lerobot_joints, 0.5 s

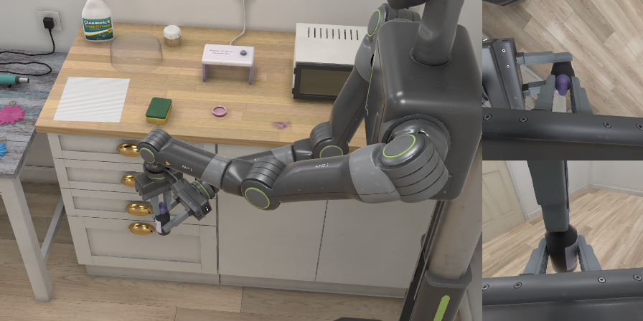R joints 17 -6 58 -100 35 -95, 624 -19 63, 70 67 -26, 69 -72 0, 37. L joints 55 -16 37 -4 -89 -28, 622 -20 117, 0 0 -100, 79 61 0, 20. Torso joints 941. Camera 351 1116 1379, 5 -72 -69, -100 -8 2
{"right_j1.pos": 17.3, "right_j2.pos": -5.9, "right_j3.pos": 58.0, "right_j4.pos": -99.6, "right_j5.pos": 35.2, "right_j6.pos": -95.5, "right_grip.pos": 34, "left_j1.pos": 54.8, "left_j2.pos": -15.8, "left_j3.pos": 36.9, "left_j4.pos": -3.8, "left_j5.pos": -89.0, "left_j6.pos": -27.9, "left_grip.pos": 19, "t1.pos": 941.2}

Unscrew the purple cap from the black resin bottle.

{"right_j1.pos": 17.2, "right_j2.pos": -5.9, "right_j3.pos": 58.0, "right_j4.pos": -99.7, "right_j5.pos": 35.1, "right_j6.pos": -95.6, "right_grip.pos": 28, "left_j1.pos": 54.7, "left_j2.pos": -15.9, "left_j3.pos": 37.2, "left_j4.pos": -3.9, "left_j5.pos": -89.3, "left_j6.pos": 34.7, "left_grip.pos": 0, "t1.pos": 941.3}
